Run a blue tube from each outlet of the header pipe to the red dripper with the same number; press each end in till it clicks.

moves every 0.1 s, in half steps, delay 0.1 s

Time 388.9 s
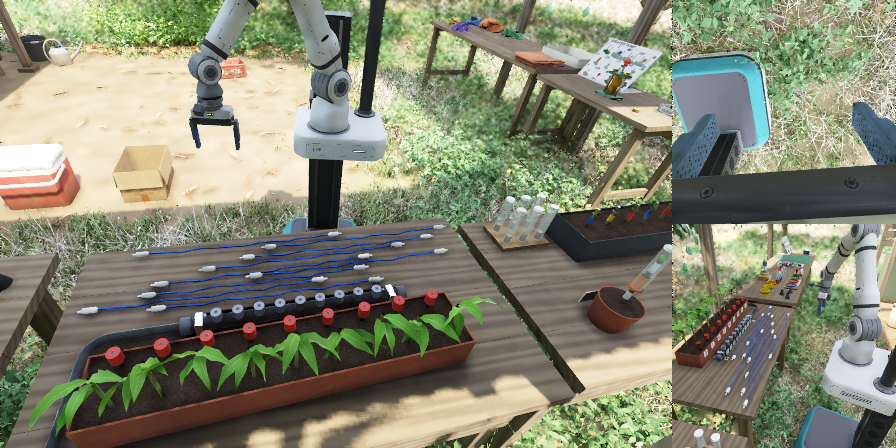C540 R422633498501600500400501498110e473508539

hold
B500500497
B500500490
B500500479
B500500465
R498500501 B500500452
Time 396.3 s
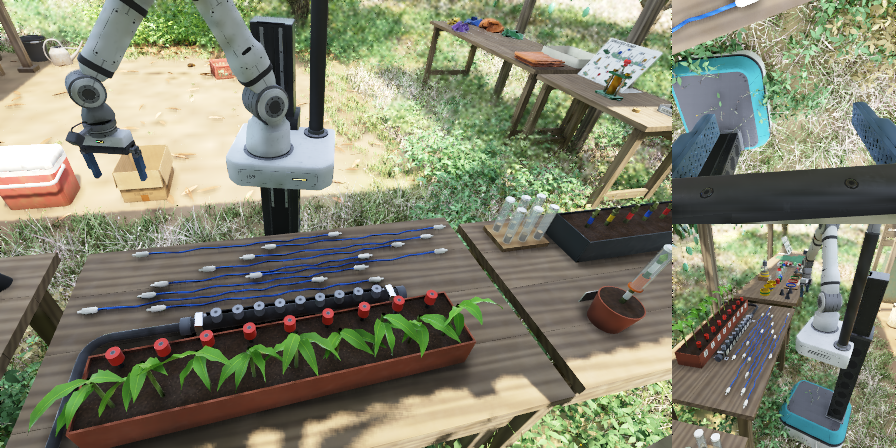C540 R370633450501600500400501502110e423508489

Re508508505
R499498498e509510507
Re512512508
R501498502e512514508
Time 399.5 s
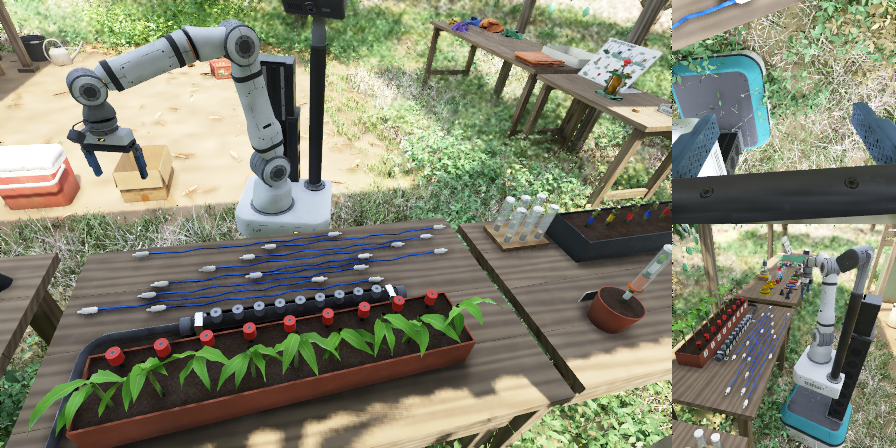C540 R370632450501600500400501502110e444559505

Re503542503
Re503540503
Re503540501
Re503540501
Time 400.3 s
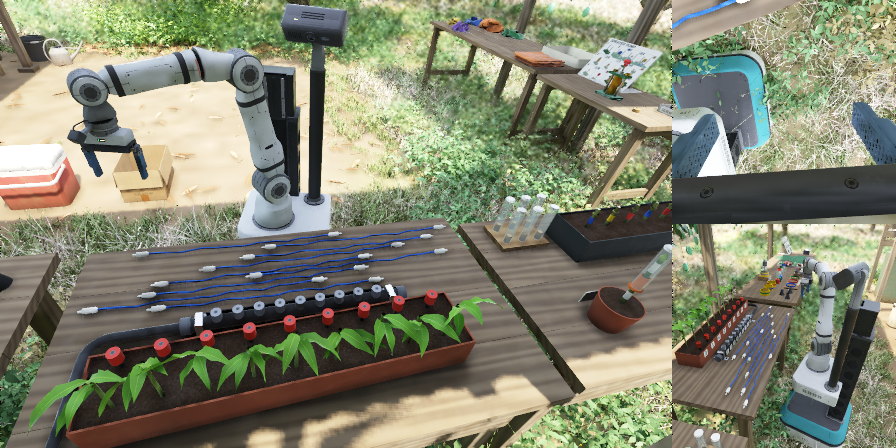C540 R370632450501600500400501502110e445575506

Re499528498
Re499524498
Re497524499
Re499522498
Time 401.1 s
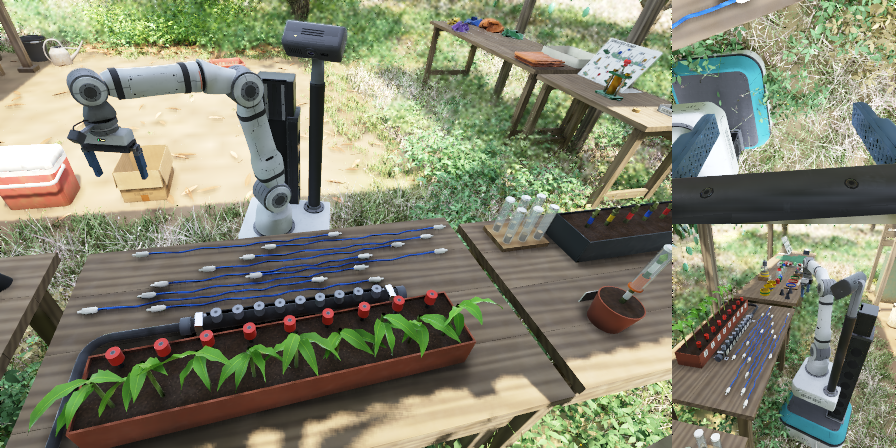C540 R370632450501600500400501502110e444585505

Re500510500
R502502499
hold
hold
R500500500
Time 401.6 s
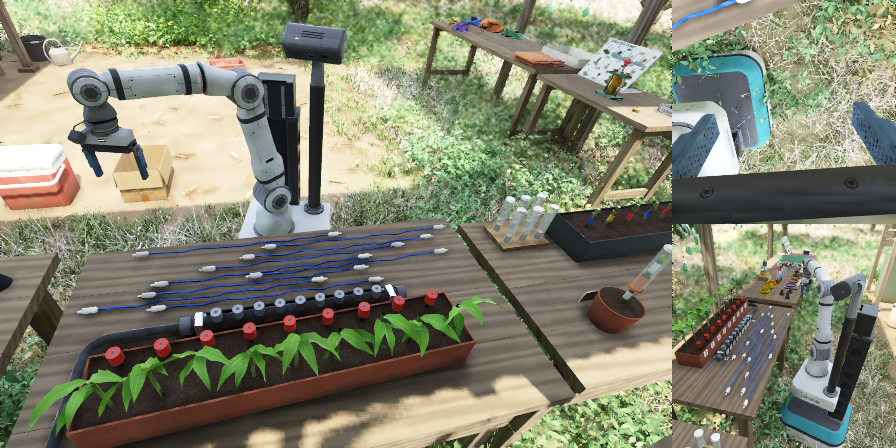C540 R370632450501600500400501502110e444587505

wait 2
R511500496498500501460
R527498492496498500460
R550496486493496498460
R567494479489496500460
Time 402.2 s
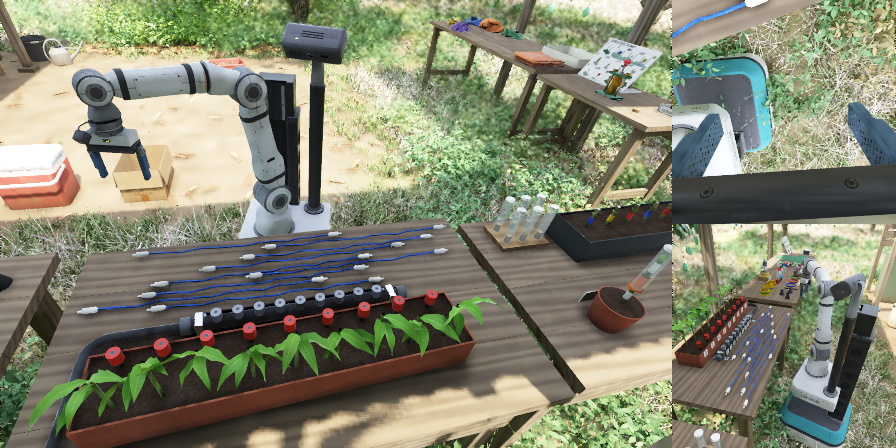C540 R376632448501600497400501500094e448586508

R586492473487494499460
R598492470484492497460
R603492466482492498460
R605490467482492498460
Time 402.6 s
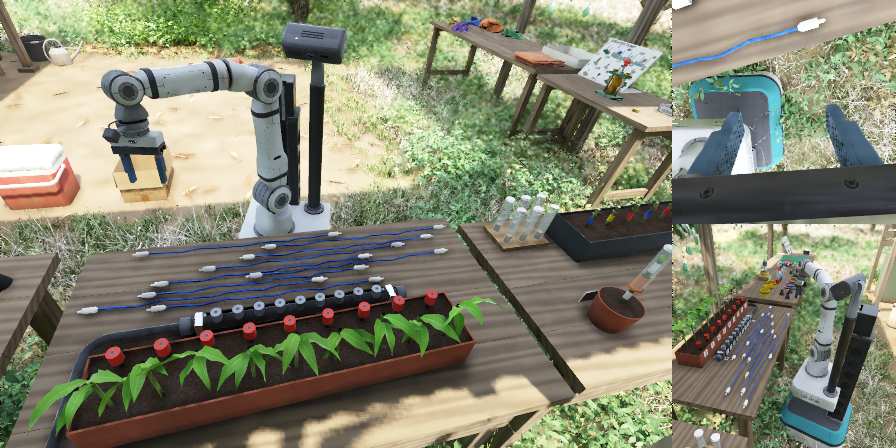C540 R393631443502599488400502496062e456585514

R605490467484492497465
R603490466484492497500
R603490466482492496500
R605490466482492496500
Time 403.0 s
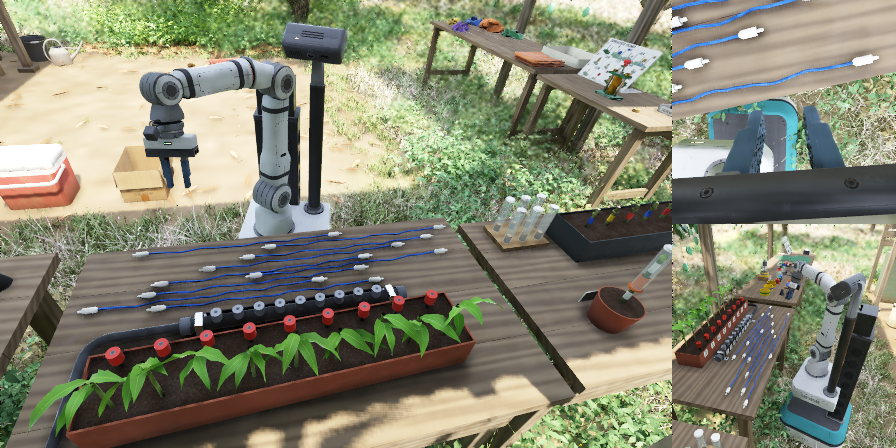C540 R416629435504597476401502490026e465586525

R605490467484492497500
R605488466484492497500
R603488466482492496500
R603490466482492496500
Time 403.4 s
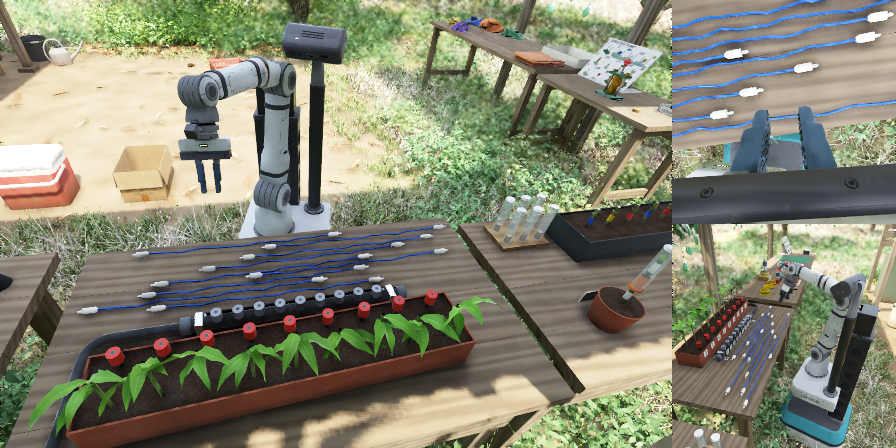C540 R441626427508593463401501483023e465588537

R605488466482490498500
R603488466484490497500
R593490470484492497500
R578492475486494497500
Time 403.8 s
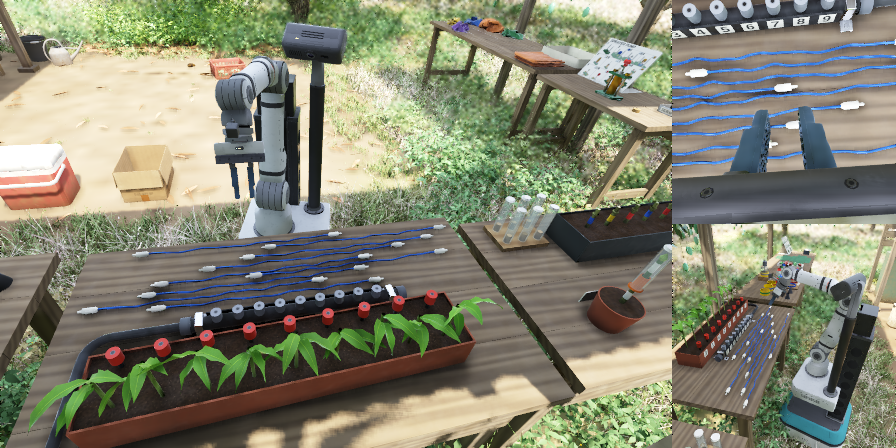C540 R463624421511588453403500477023e459588541

R557492481490496497500
R536494487495498498500
R517498494497498499500
R506500498
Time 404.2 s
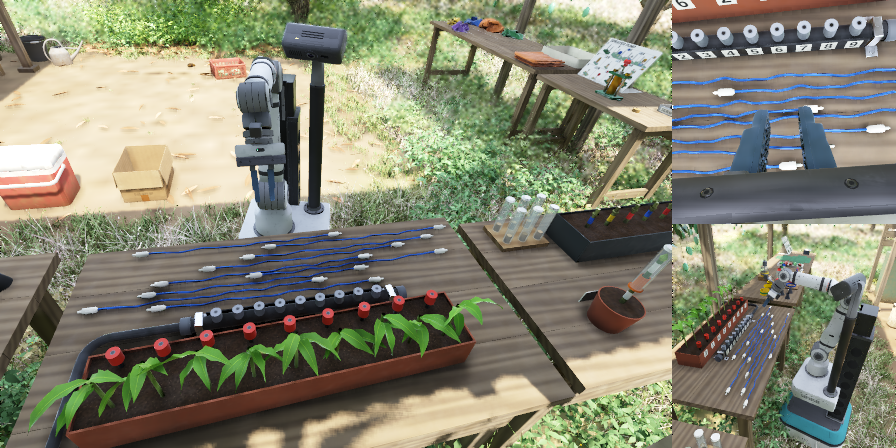C540 R472623418513585449403500475023e456588540

hold
hold
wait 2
R495502498501498502500
R489508493502494506500
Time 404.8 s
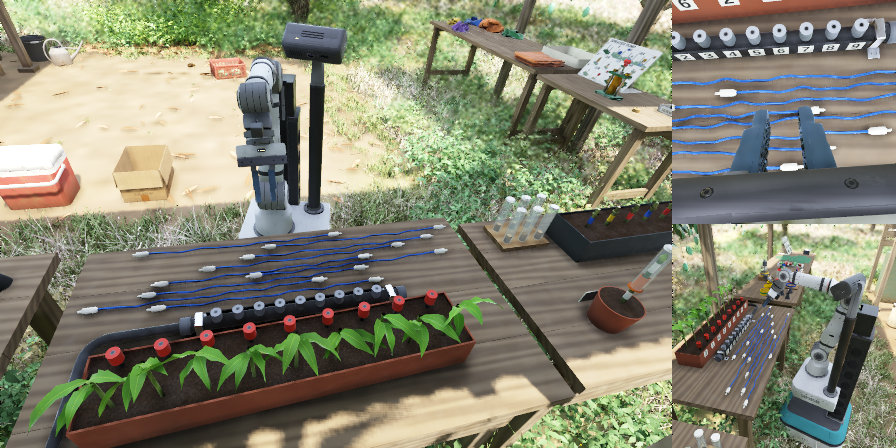C540 R472623418513585449403499474023e456588540

R483514487507488512500
R477520483511484517500
R468526478514480520500
R463528475515476522500
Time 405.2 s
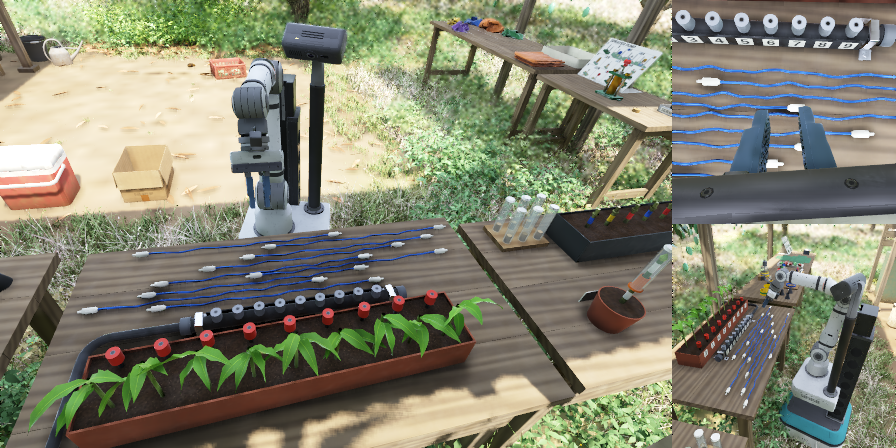C540 R466627414508590457408491463023e457587532

R461530474513476525500
R461530476513476525500
R461528476515476524500
R461528474515476524500
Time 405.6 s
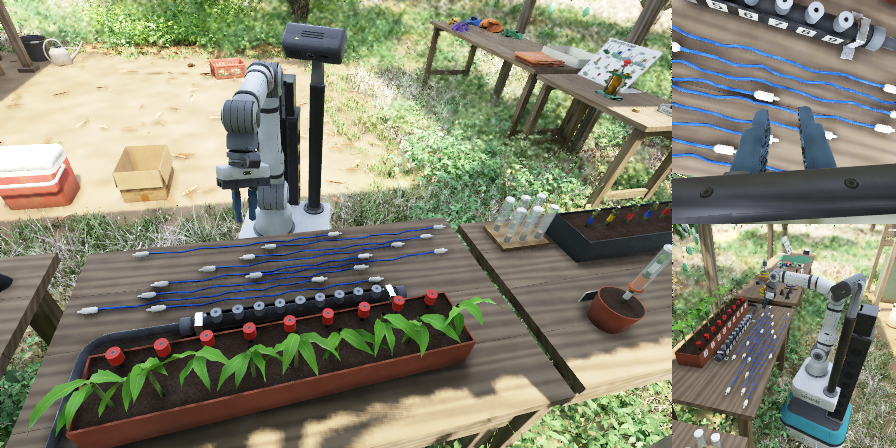C540 R459633410500594466417481447023e458586524

R461528474513476525500
R461528474513476525500
R458528473515476524500
R458528473515476524500
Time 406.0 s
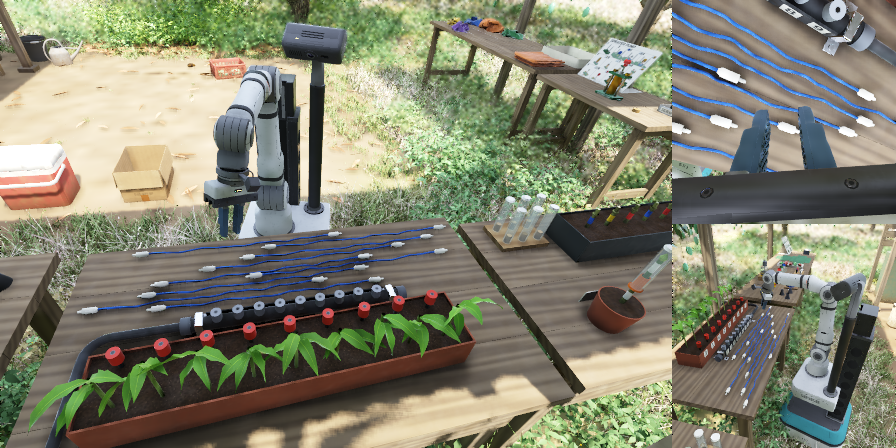C540 R449640403487596477435474428023e458585510

R460526472513476525500
R461526474513476525500
R461526474513476525500
R460526472513476525500
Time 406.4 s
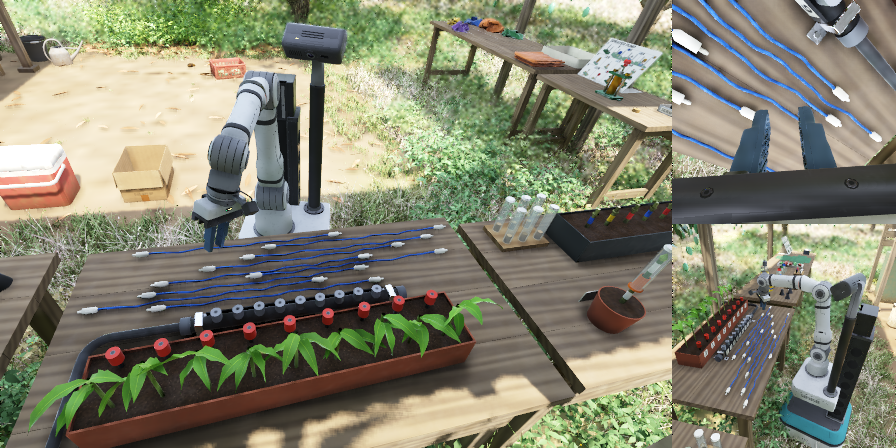C540 R440646397473595484455473415023e458586500

R460526472513476525500
R460526472515476524500
R460524472516476526500
R460524472514476527500
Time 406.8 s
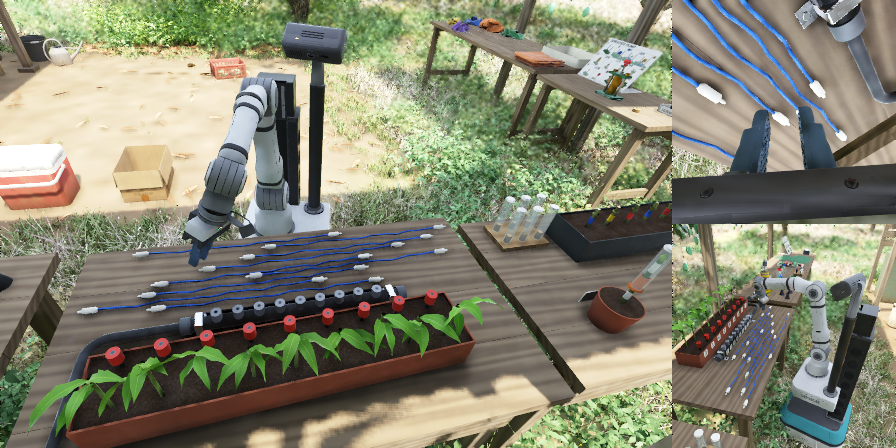C540 R431652391458590488476477406023e458588491

R460524472513476525500
R460524472513476525500
R462526471515474524500
R464528473515476524500
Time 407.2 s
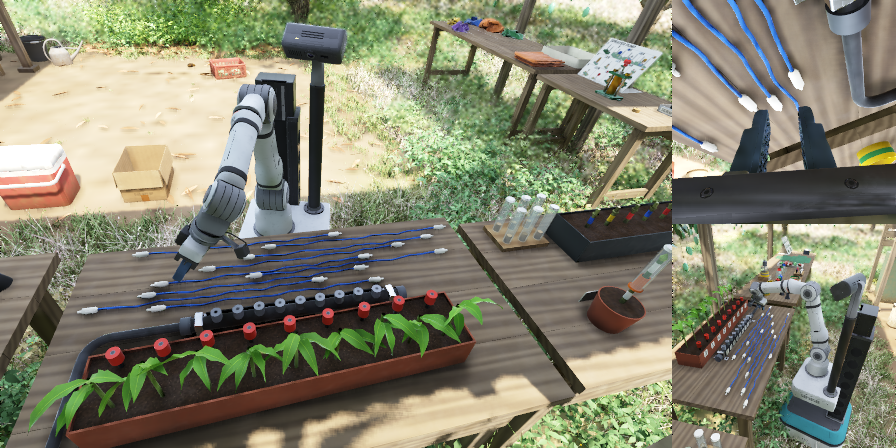C540 R423657385445582489498485401023e457591484

R470534477513476523500
R477542483512478521500
R486544490511482517500
R491544493508484516500
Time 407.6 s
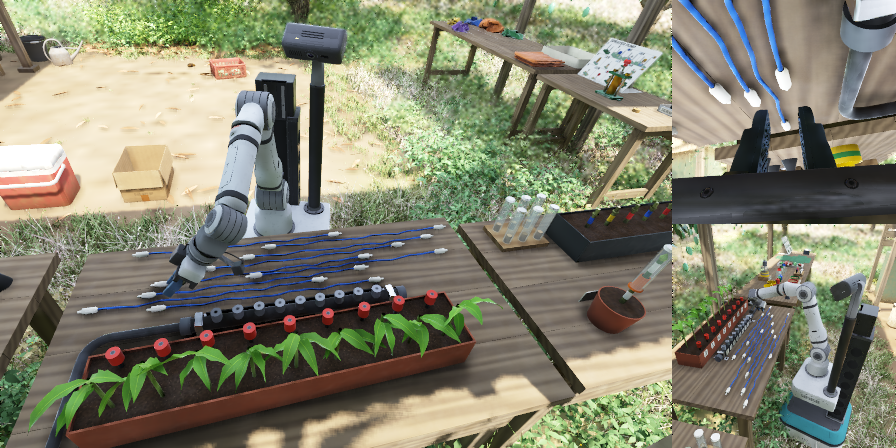C540 R418665381435575487514495401023e457592479

R497532497504488511500
R498522501503494508500
hold
R500504500
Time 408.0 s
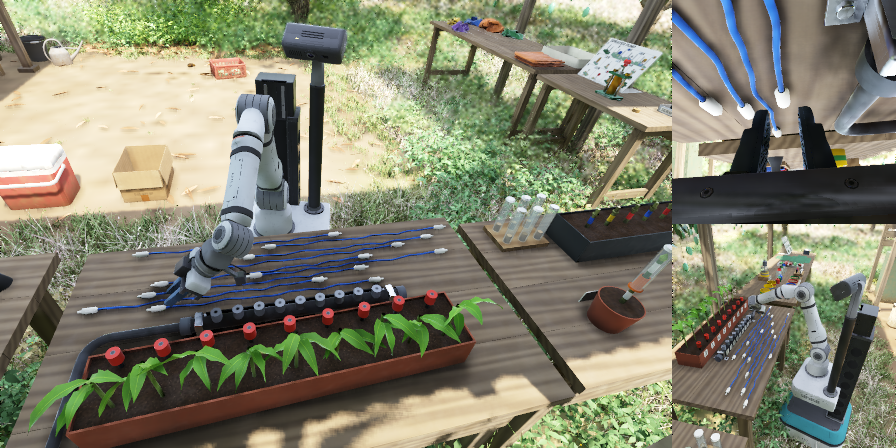C540 R417671381431570484522500402023e458593476

R500500500500500500500
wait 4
R498498501
hold
hold
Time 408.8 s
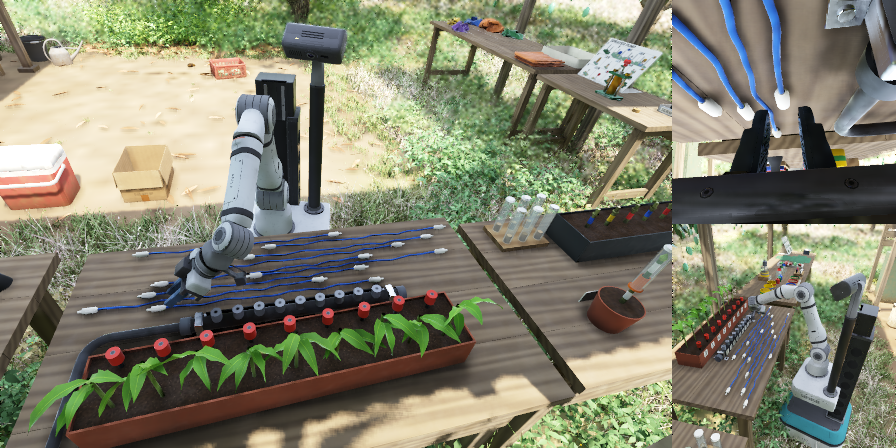C540 R417671381431570484522500402023e458593476

hold
R491506499
R480512497
R470520494
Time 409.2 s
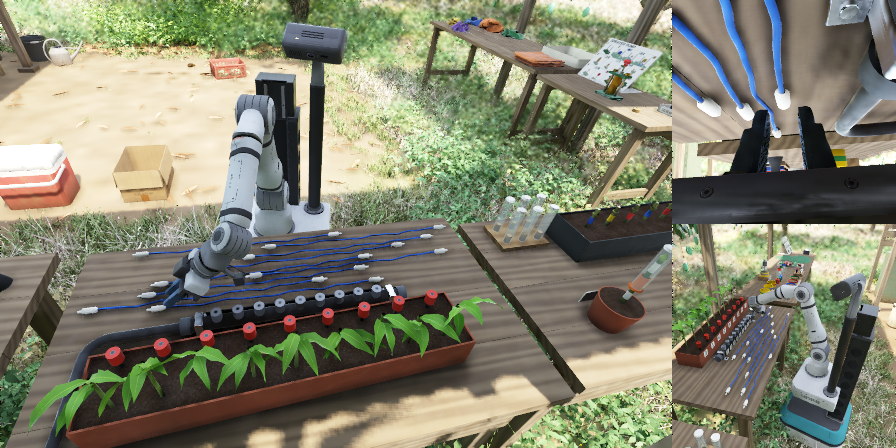C540 R415672381431570484522500402023e458593476

R468524495502502499500
R475526496
R484522497500500500500
R493516498
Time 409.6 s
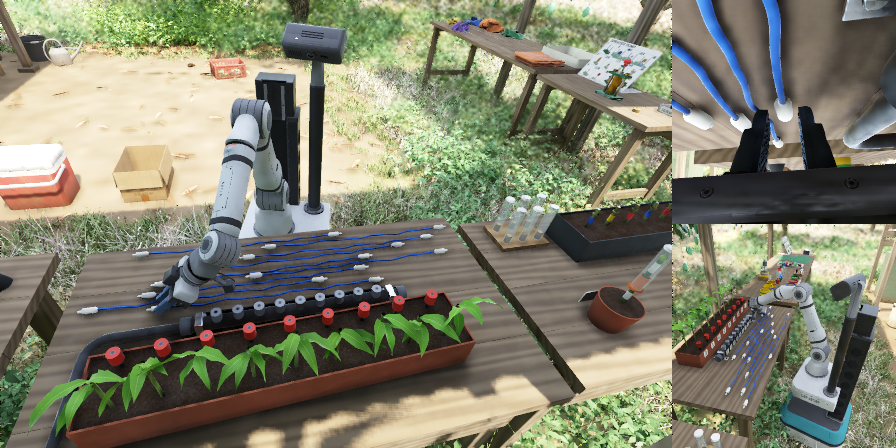C540 R409678380431571486521500402023e455595472

R496512500
hold
R498502501
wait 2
R498502501500500500477
hold
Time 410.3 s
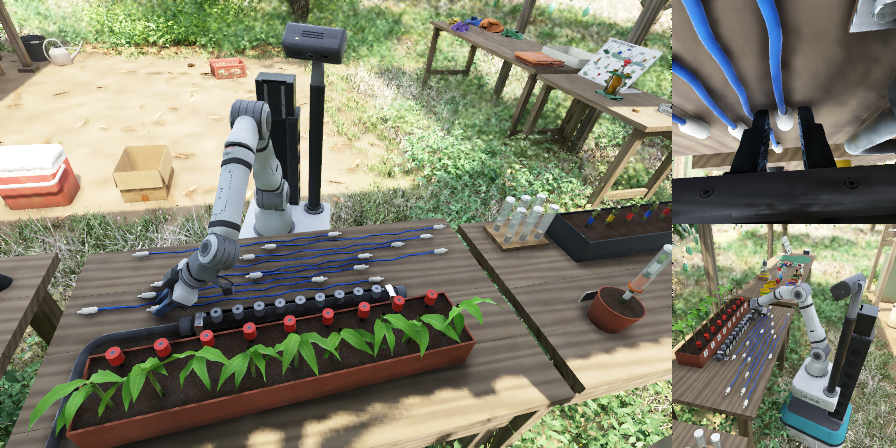C540 R409679379431571485521500402023e455596472

hold
hold
hold
hold
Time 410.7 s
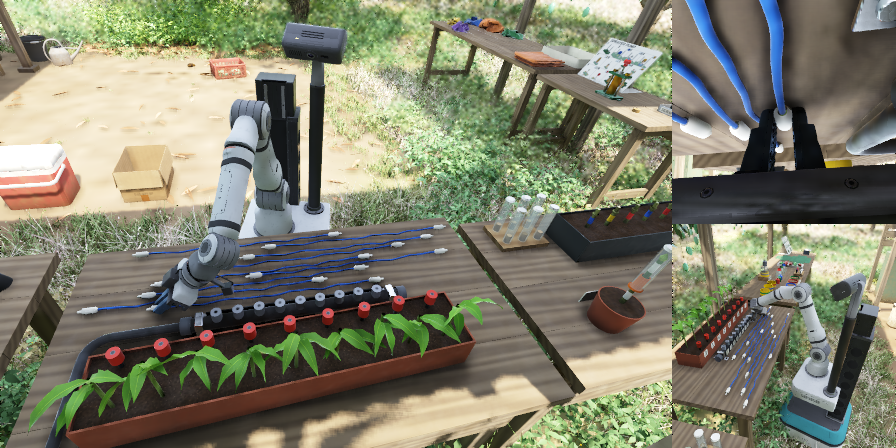C540 R409679380431571485521500402012e455595472

R499502498
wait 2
R499492498
R500480500
R503466501499502496500
R506458500495504493500
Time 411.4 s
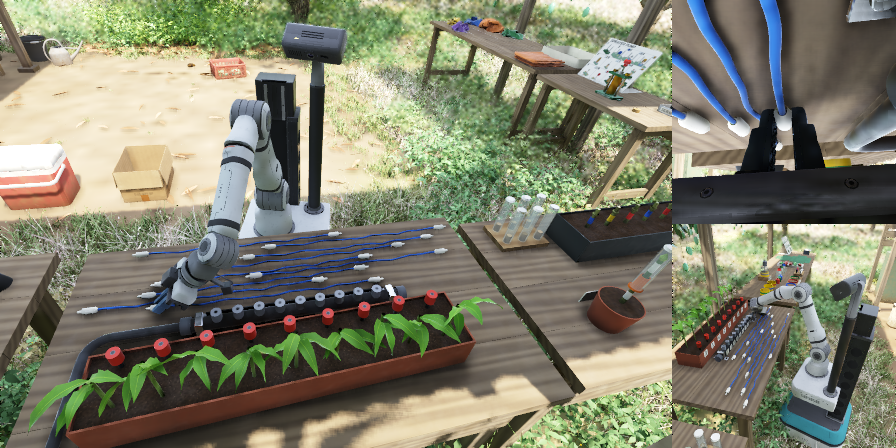C540 R409676380431571485521500402012e455595473

R511458500492508490500
R514464503490514485500
R518474502488518479500
R522484501485520476500
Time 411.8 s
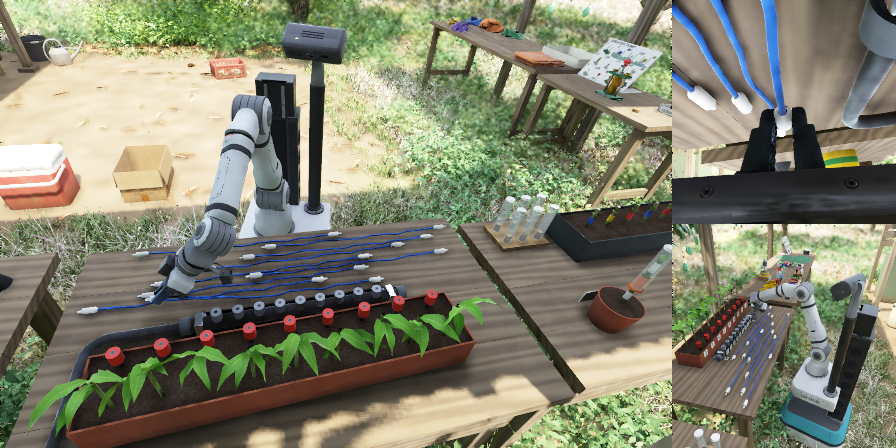C540 R411669380436575486515494401012e455593476

R526490501482522475500
R526490501483522472500
R526490501483520472500
R523490500483520472500
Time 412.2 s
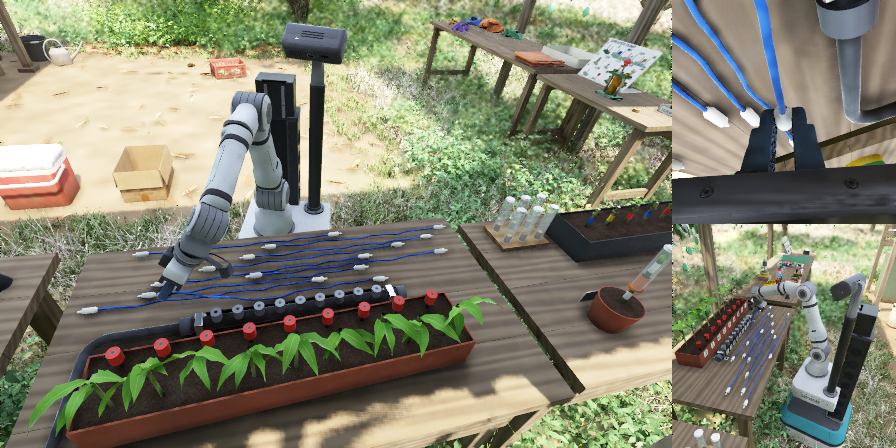C540 R417666380451586485494479402012e454592479

R523488500482522475500
R525488499484522474500
R528488500483522472500
R525488499483522472500
